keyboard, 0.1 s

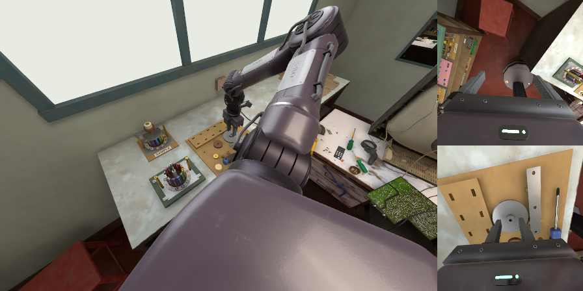R 71 562 561, 0 100 0, 56 0 -83, 38. L -475 277 -42, 0 100 0, 45 0 89, 110. Base. Head -63 50. Camera 613, 0 77 64, 100 0 0

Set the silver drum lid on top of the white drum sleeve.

R> f2
